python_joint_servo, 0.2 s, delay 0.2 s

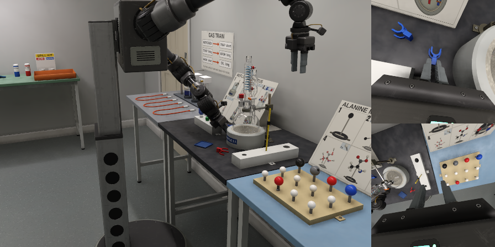R joints 124 35 -134 85 -67 27 -50, 592 -374 411, 5 1 -100, 11 -99 0, 39. L joints 42 18 -94 88 -15 -75 115, 501 86 19, 61 9 -79, 15 -99 0, 11. Torso joints 877. Base. Camera -140 -1505 601, 24 92 -30, 97 -25 -1
right.servo_j([2.157, 0.612, -2.334, 1.484, -1.163, 0.471, -0.880])
right.gripper.move(0.039)
left.servo_j([0.741, 0.305, -1.642, 1.542, -0.270, -1.314, 2.016])
left.gripper.move(0.011)
torso.move(0.877)
base.move(0.000, 0.000, 0.000)

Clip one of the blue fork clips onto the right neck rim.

right.servo_j([2.158, 0.611, -2.334, 1.482, -1.163, 0.472, -0.882])
left.servo_j([0.677, 0.326, -1.578, 1.578, -0.070, -1.342, 1.764])
left.gripper.move(0.000)
